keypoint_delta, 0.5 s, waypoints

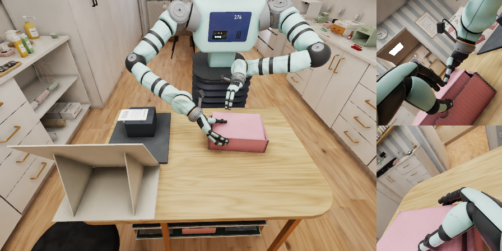R 141 490 558, 96 29 2, -7 30 -95, 78, tips 10 -5 104, 18 86 105, 4 86 105. L 168 463 682, -18 85 -50, 29 53 80, 27, tips 13 -20 104, 18 -59 105, 3 -59 105. Base. Camera 565, 0 64 77, 100 0 0

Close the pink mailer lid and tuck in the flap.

R500503508502509498499496485t498500500i500500500m500500500 L493519464515513542509523527t500500500i500500500m500500500 B500500500
